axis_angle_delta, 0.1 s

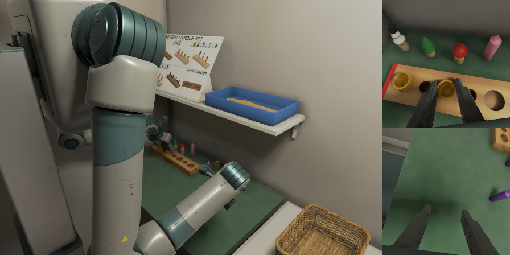R 336 -213 97, 18 47 -87, 98 1 21, 59. L 544 297 49, 55 18 -82, 32 -95 1, 34. Base. Camera -149 -649 705, 61 68 -41, 74 -67 0

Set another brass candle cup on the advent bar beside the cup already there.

right position: 0.0 0.0 0.0
left position: 0.1 0.0 0.0; gripper: 5.8
base: 0.0 0.0 0.0
